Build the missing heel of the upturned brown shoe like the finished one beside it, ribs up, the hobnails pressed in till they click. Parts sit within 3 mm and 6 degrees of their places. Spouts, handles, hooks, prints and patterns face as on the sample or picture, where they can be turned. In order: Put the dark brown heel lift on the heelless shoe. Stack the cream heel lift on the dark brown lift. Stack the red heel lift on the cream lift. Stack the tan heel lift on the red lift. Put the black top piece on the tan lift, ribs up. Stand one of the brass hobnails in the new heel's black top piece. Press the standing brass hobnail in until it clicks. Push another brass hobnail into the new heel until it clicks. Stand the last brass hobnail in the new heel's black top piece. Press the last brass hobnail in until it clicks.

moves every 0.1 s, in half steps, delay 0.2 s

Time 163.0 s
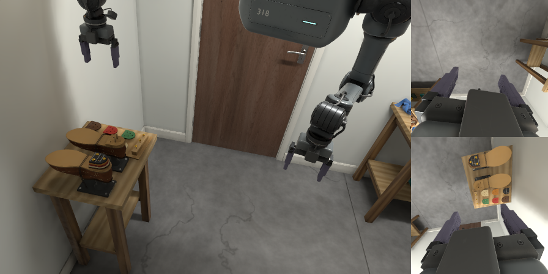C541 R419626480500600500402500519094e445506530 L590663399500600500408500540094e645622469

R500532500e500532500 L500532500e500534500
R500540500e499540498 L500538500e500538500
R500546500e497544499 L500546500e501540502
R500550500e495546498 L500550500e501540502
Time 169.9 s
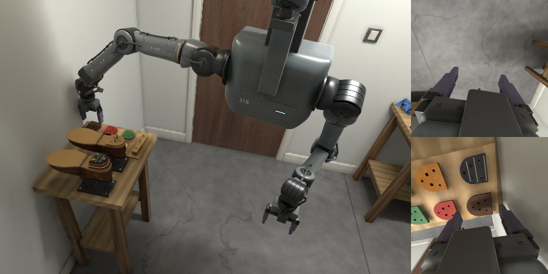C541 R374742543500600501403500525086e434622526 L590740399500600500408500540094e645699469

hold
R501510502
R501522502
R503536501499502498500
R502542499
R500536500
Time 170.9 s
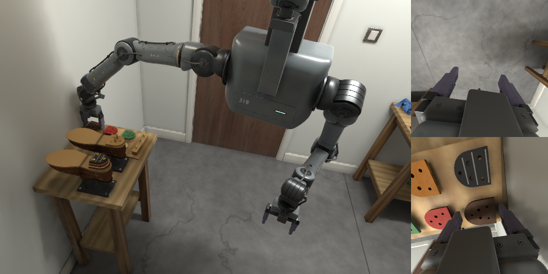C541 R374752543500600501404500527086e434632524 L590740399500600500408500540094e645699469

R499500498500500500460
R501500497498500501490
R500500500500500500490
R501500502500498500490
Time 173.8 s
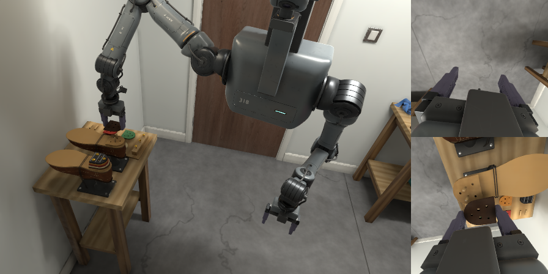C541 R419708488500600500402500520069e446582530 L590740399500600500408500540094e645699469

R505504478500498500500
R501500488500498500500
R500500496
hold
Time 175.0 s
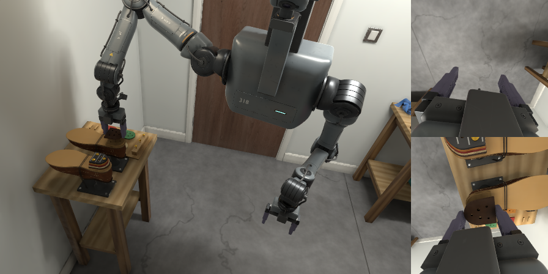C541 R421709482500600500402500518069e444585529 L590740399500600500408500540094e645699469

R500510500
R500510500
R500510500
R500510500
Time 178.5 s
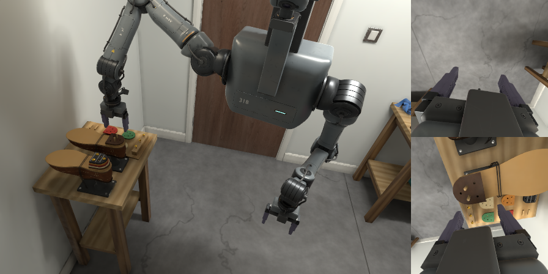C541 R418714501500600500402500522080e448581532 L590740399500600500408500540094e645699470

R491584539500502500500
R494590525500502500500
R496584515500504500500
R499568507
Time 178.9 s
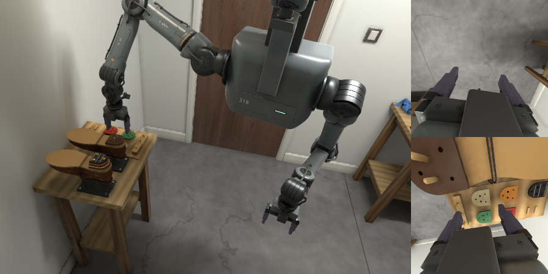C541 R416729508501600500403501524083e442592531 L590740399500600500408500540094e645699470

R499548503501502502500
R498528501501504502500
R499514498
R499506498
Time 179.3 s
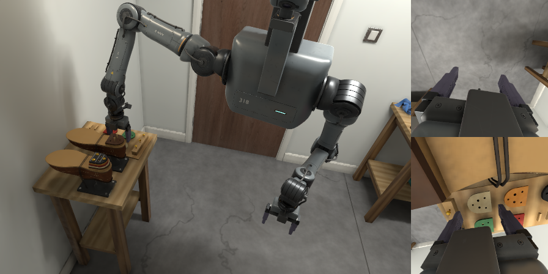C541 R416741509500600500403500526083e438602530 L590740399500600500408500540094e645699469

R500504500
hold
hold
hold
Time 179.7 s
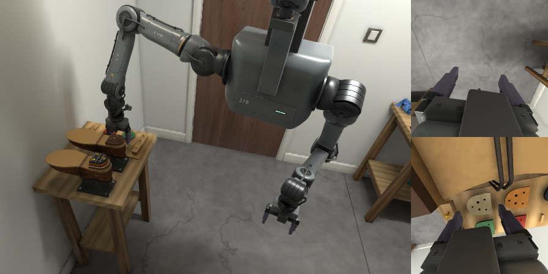C541 R416742509500600500404500527083e438603529 L590740399500600500408500540094e645699469

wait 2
R500510500
R500522500
R502534499
R502540499
R502534499
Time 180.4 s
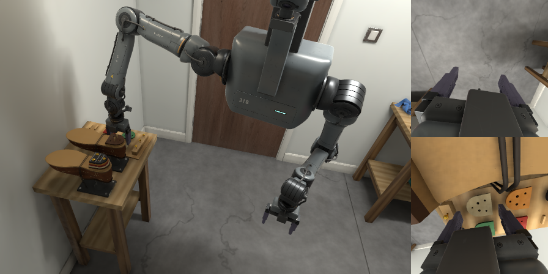C541 R416745509500600500404500527083e436606529 L590740399500600500408500540094e645699469

R500520500500500500460
R500510500500500500460
R498504501500500500460
R498502501
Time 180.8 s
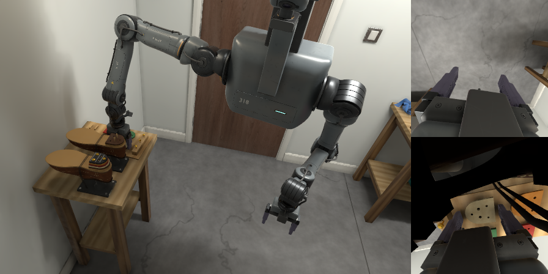C541 R416751509500600500404500526083e435611528 L590740399500600500408500540094e645699469

hold
R500500500500500500460
R500500500500500500490
R500500500500500500490
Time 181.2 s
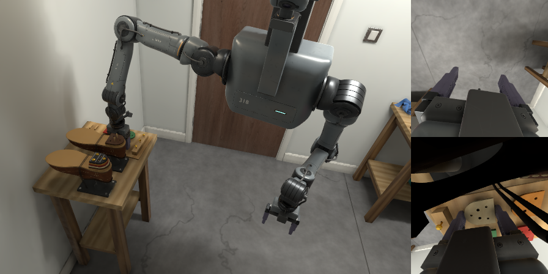C541 R416752509500600500404500526066e435611528 L590740399500600500408500540094e645699469

R500500500500500500490
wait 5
R500488500
R502474499500498500500
R501452502500496500500
R505430502
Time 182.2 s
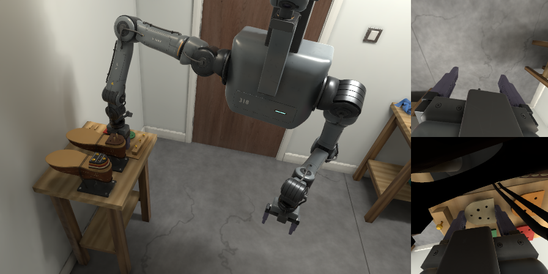C541 R416749509500600500403500526066e436609528 L590740399500600500408500540094e645699469

R512412501500498500500
R517402499500496500500
R520398495
R520400486499498498500
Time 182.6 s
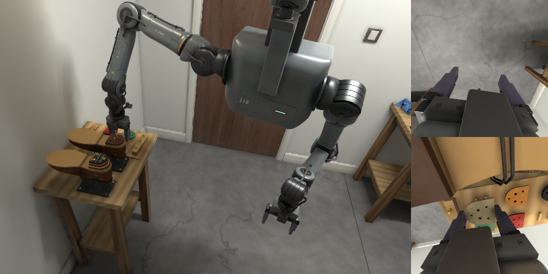C541 R418734509500600500403500524066e442592531 L590740399500600500408500540094e645699469

R516410462499498498500
R510426439499496498500
R504450421
R499472415500498500500
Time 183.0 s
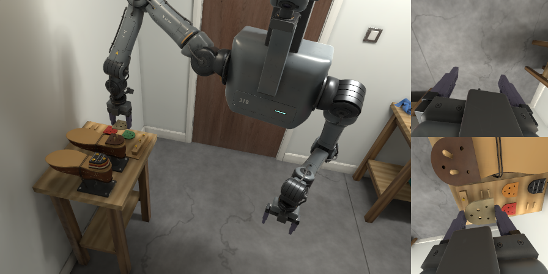C541 R422711502500600500402500521066e450578532 L590740399500600500408500539094e645699469

R496492423500496500500
R494504437
R495506456500498500500
R497502475500498500500
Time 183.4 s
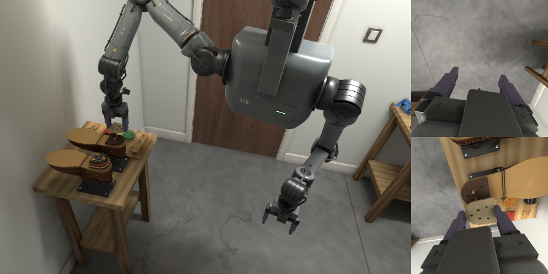C541 R421708487500600500402500519066e445582529 L590740399500600500408500540094e645699469

R499502487
hold
R499500498
hold
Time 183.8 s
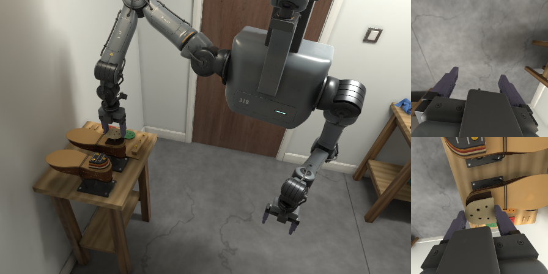C541 R421708482500600500402500518066e444584528 L590740399500600500408500540094e645699469

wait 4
R501502502
R501506502
R500508500
R499508498
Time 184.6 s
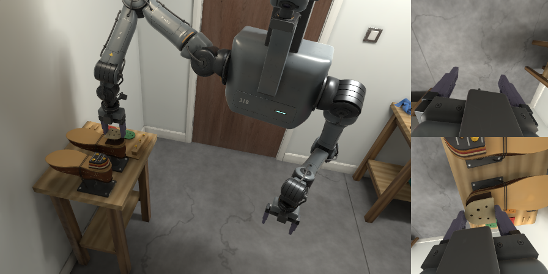C541 R421709482500600500402500518066e443585528 L590740399500600500408500540094e645699469

R500510500
R500510500
R500510500
R500510500
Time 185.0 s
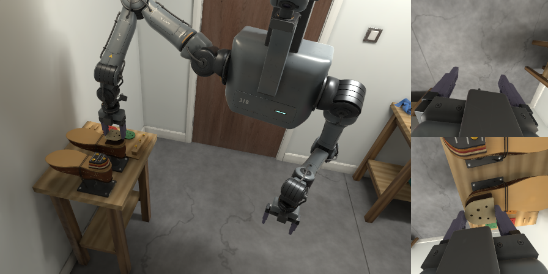C541 R421711482500600500402500518066e443586527 L590740399500600500408500540094e645699469

R500510500
R500510500
R500510500
R500510500
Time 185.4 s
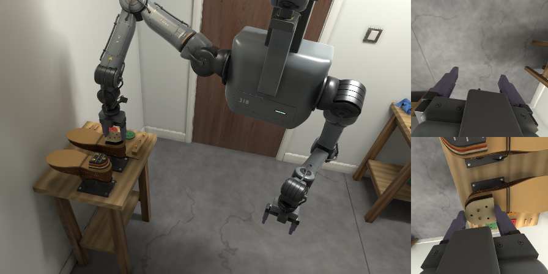C541 R421713482500600500402500518066e442588527 L590740399500600500408500540094e645699469

R500510500
R500506500
hold
R500502500
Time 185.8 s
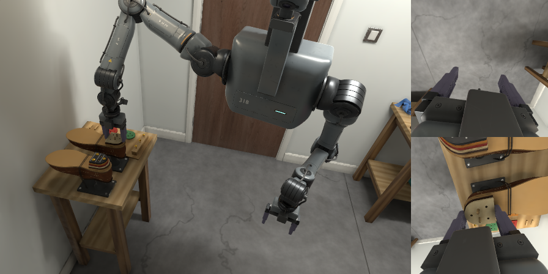C541 R421715481500600500402500518066e441589527 L590740399500600500408500540094e645699469

hold
hold
R500500500
hold
hold
hold
R500500500500500500511
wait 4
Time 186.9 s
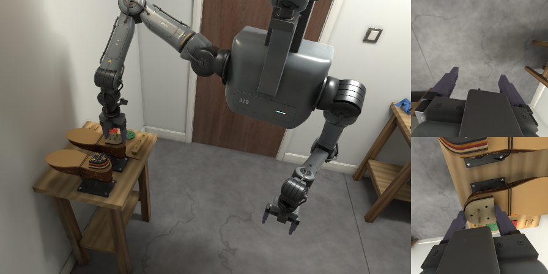C541 R421715482500600500402500518073e441589527 L590740399500600500408500540094e645699469

hold
R500496500
R501486502
R497474508500502500500
R487464525
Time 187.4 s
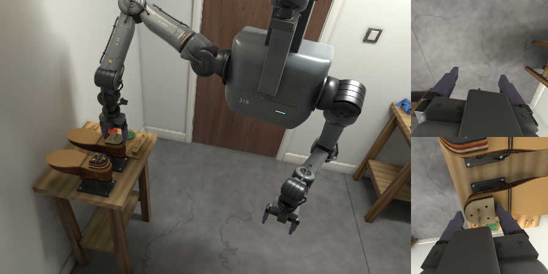C541 R421714482500600500402500518077e441588527 L590740399500600500408500540094e645699469

R475468546500502500500
R460490571500502500500
R454514587500502500503
R453528591500504500500
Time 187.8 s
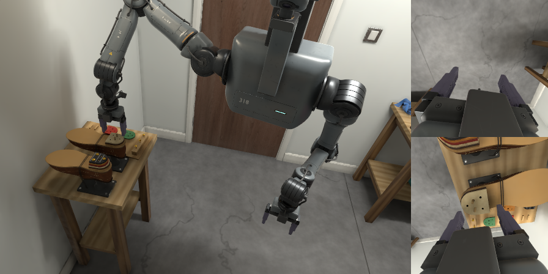C541 R417708489500600500402500520077e446581529 L590740399500600500408500540094e645699470

R458538587
R466552579500502500500
R471562572
R475564571501502502500
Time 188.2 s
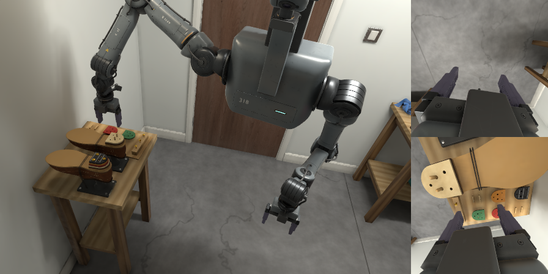C541 R407715509501600500402501522080e445585531 L590740399500600500408500540094e645699470

R477566570
R477566570501504502500
R477562565
R480554557500502500500
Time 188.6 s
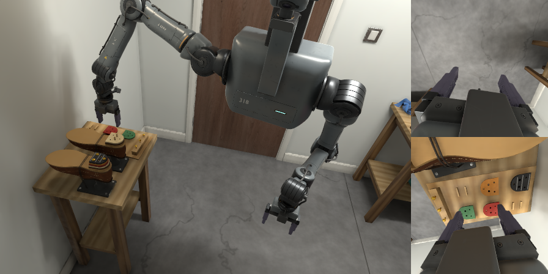C541 R402730524500600500403500523080e440596531 L590740399500600500408500540094e645699470

R485542544500502500500
R491526528
R496514515501502502500
R497506508
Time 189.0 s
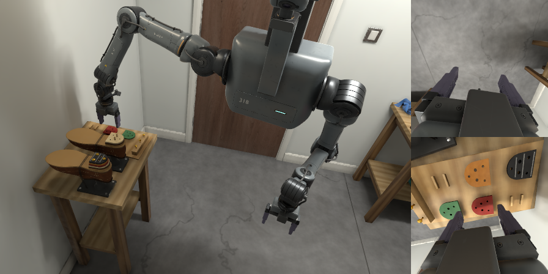C541 R398740536501600500403501525080e438605530 L590740399500600500408500540094e645699470

R499504503
hold
hold
hold
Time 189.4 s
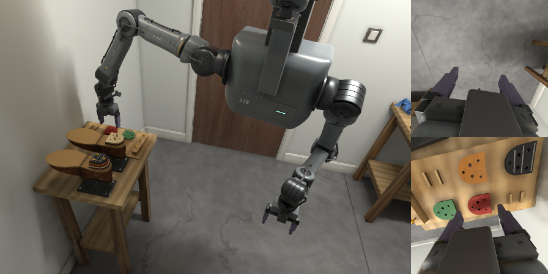C541 R398742537500600500403500526080e437606530 L590740399500600500408500540094e645699469

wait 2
R500510500
R500522500
R502534499
R502540499
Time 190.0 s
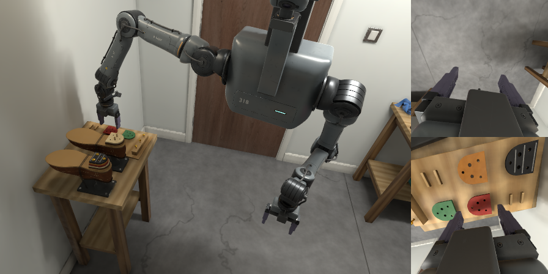C541 R398745537500600500403500526080e437608530 L590740399500600500408500540094e645699469

R501534502
R500522500500500500460
R500510500500500500460
R500504500500502500460
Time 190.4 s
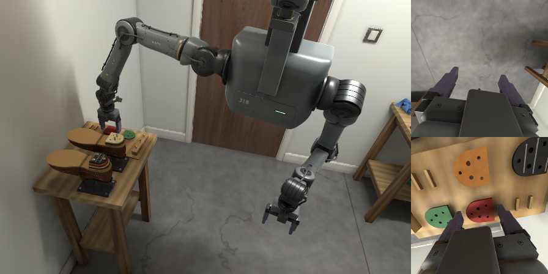C541 R398751537500600500403500526080e435614529 L590740399500600500408500540094e645699469

hold
hold
R500500500500498500460
R500500500500498500490
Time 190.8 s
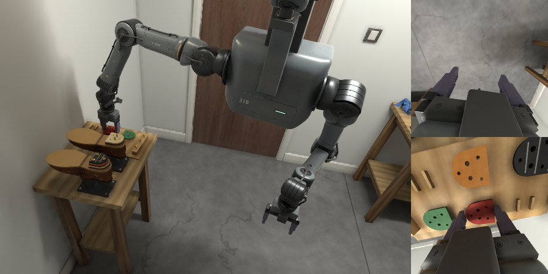C541 R398752537500600500404500527063e435615529 L590740399500600500408500540094e645699469

R500500500500500500490
R500500500500500500490
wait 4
R500488500
R501474497
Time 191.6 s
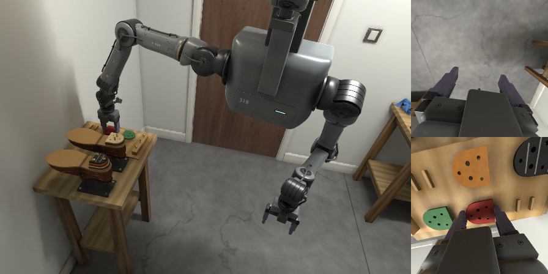C541 R398752537500600500403500526063e435615529 L590740399500600500408500540094e645699469

R507454486500498500500
R516436468
R526426451500498500500
R536424438499496498500
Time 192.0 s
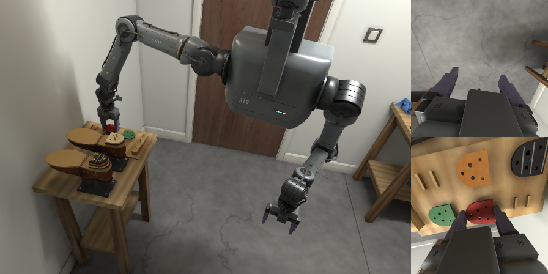C541 R399744535500600500403500525063e437605530 L590740399500600500408500540094e645699469

R539424432
R539424432499498498500
R539424430500498500500
R540428427500498500500
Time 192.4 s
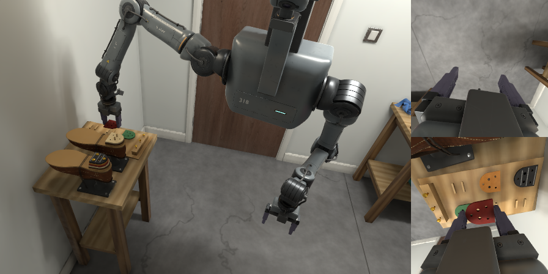C541 R408725519500600500403500523063e443589532 L590740399500600500408500540094e645699469

R542434424499496498500
R541442420
R535458416
R526476416500498500500
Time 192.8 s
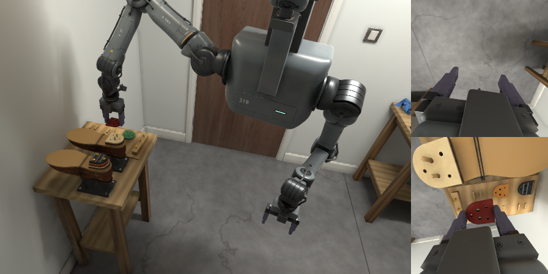C541 R415712505500600500402500521063e449579532 L590740399500600500408500540094e645699469

R515492421500496500500
R507502433
R503506453500498500500
R503504472500498500500
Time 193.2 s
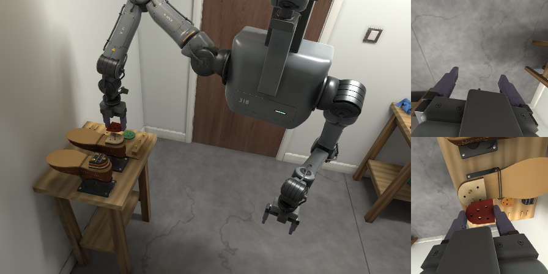C541 R420707487500600500402500519063e445582529 L590740399500600500408500540094e645699469

R501502487
R499500494
hold
hold
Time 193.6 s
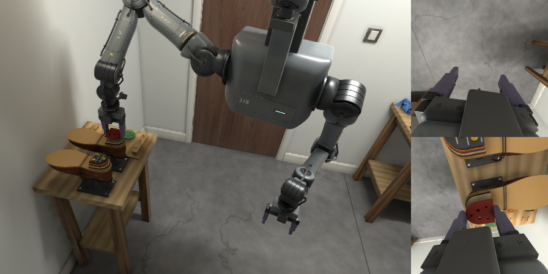C541 R420708481500600500402500518063e444584528 L590740399500600500408500540094e645699469

hold
hold
R500500500
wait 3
R500502500
R500506500
R500508500
R500508500
